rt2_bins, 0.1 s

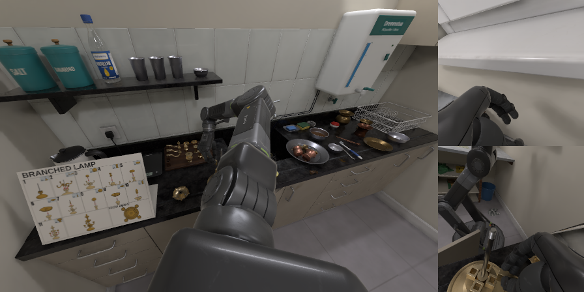R 152 -599 163, -33 8 -94, 27 96 -1, 4, tips 15 37 124, 24 56 126, 7 56 125, -10 42 56, -22 42 51. L 269 648 256, 27 -7 -96, -27 -96 0, 30, tips 14 -24 124, 24 -69 126, 6 -69 126, -10 -40 66, -22 -39 59. Base. Head -77 38. Camera 8 -85 666, 18 -77 -62, -97 -22 0

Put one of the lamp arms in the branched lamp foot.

0 127 128 127 128 128 128 255 128 128 128 128 128 128 128 128 128 128 128 128 128 128 128 128 128 128 128 128 128 176 128 128 128 128 128 128 128 128 128 128 128 128 128 128 128 128 128 128 128 128
